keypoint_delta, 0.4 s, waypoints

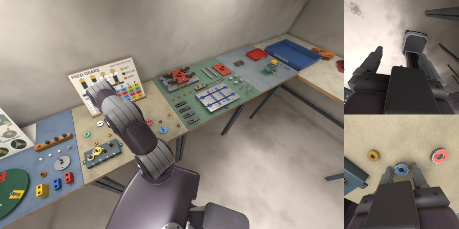R -373 811 473, 0 100 0, -9 0 100, 49. L -480 589 -218, 0 100 0, 30 0 95, 94. Base. Head -72 54. Camera 826, 0 81 58, 100 0 0

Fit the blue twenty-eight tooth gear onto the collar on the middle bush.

R500500500495500549504500452 B500500500
